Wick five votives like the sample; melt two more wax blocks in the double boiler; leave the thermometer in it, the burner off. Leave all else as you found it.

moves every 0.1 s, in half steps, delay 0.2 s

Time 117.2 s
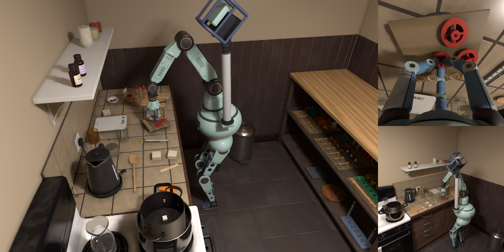C535 R437764652500600500488500401009t500488646i511507646m489506646e491635668

R480440535
R470444557500502500500
R460454573
R455468580
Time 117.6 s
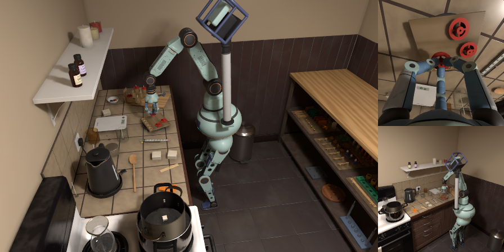C535 R433752659500600500487500401009t500488646i511507646m489506646e497632672

R452478584500502500500
R451486586
R453492586502502500500
R453496586
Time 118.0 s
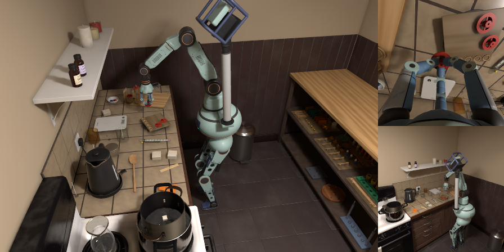C535 R422746678500600499486499401009t500488646i511507646m489506646e494633678

R452496584502502500500
R452498584
R451500588502502500500
R453500588
